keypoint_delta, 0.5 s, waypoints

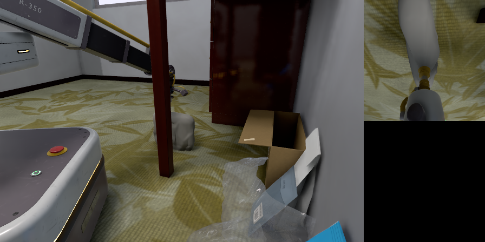R -76 346 1002, 0 100 0, -21 0 -98, 40. Camera 526, -1 36 93, 100 3 0

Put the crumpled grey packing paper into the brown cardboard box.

R500501500491500461508500539
